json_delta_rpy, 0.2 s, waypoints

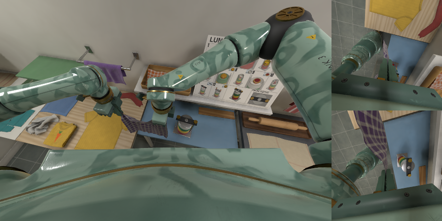R 275 11 459, 1 0 -100, 98 -21 1, 2. L 314 210 458, -1 -7 -100, 98 -21 1, 2. Base. Camera 77 0 908, 48 0 -88, -1 -100 0

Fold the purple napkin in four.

{"right": {"position": {"x": -0.1, "y": 0.2, "z": -20.5}, "rotation": {"roll": 0.4, "pitch": 0.1, "yaw": 0.1}, "grip": 0.01}, "left": {"position": {"x": -0.1, "y": -0.5, "z": -21.3}, "rotation": {"roll": 0.0, "pitch": 0.0, "yaw": 0.5}, "grip": 0.00}, "base": {"forward": 0.0, "left": 0.2, "turn_left": 0.1}}
